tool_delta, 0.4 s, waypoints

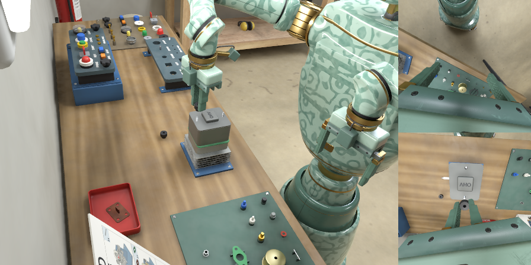R 33 532 744, 0 100 1, 58 1 -81, 20. L 359 542 554, -1 100 1, 60 1 -80, 110. Base. Camera 740, 4 65 76, 100 -6 0

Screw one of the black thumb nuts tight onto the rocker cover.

R499500510500500500480 L500500500 B500500500
